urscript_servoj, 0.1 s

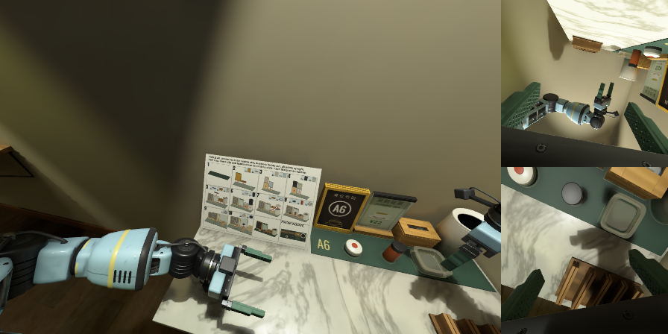R joints 73 76 -54 99 82 -91 -11, 439 -489 189, 0 1 -100, 52 -86 0, 110. L joints 76 45 -99 111 -14 24 -117, 335 -2 140, -11 -98 -18, 99 -11 0, 110. Torso joints 462. Base. Camera 164 10 634, 78 9 -62, 12 -99 0
servoj([1.2766, 1.3210, -0.9496, 1.7219, 1.4298, -1.5901, -0.1907]) # right
rq_move(1) # right
servoj([1.3285, 0.7867, -1.7225, 1.9313, -0.2443, 0.4118, -2.0415]) # left
rq_move(1) # left
set_torso([0.462])
set_base([0.000, 0.000, 0.0000])

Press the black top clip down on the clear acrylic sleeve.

servoj([1.1743, 1.4152, -0.9675, 1.7790, 1.4547, -1.4654, -0.0432]) # right
servoj([1.3287, 0.7862, -1.7224, 1.9299, -0.2440, 0.4128, -2.0410]) # left
set_base([0.000, 0.000, 0.0001])
